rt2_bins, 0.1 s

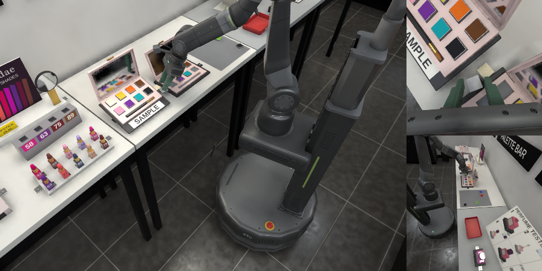R 511 142 904, 36 29 -89, 69 -72 4, 37. Camera -49 921 1708, 28 -58 -77, -89 -45 1

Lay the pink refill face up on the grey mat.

0 128 128 127 131 124 140 170
